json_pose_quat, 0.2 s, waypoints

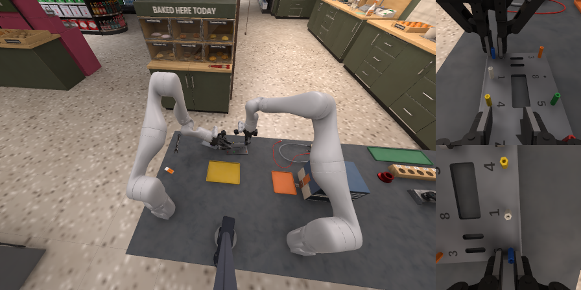R 592 -35 34, 0 0 -100, 99 17 0, 11. L 543 85 28, 19 -81 -56, -98 -22 -1, 34. Camera -87 17 820, 61 14 -78, 22 -98 0
{"right": {"position": [0.592, -0.035, 0.034], "rotation": [0.002, 0.644, 0.765, -0.001], "gripper": 0.011}, "left": {"position": [0.543, 0.085, 0.028], "rotation": [0.291, 0.689, -0.552, 0.369], "gripper": 0.034}}

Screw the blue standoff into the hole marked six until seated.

{"right": {"position": [0.594, -0.028, 0.035], "rotation": [0.002, 0.613, 0.790, -0.001], "gripper": 0.000}, "left": {"position": [0.540, 0.088, 0.016], "rotation": [0.285, 0.695, -0.553, 0.360], "gripper": 0.033}}
